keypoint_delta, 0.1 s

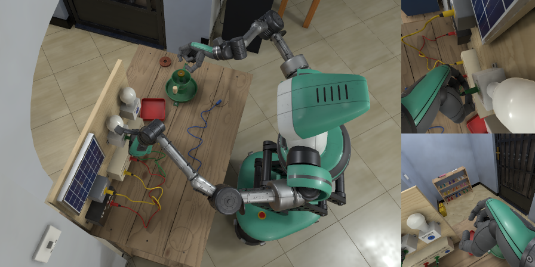R -26 1063 787, -68 59 -44, -55 0 84, 13, tips 18 27 106, 17 67 108, 6 44 74, -10 40 66, -21 39 59. L -209 1193 548, -33 64 70, 20 -67 71, 1, tips 18 -35 106, 18 -57 109, 7 -45 62, -10 -44 55, -22 -42 50. Base. Camera 1423, 4 90 43, 100 -4 0

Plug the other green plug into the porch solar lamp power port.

R501501499497499504502499497i500500500m500500500r500500500l500500500 L501499501499504496501498502t500498499i501504499m500500502r500501502l501501502 B500500500
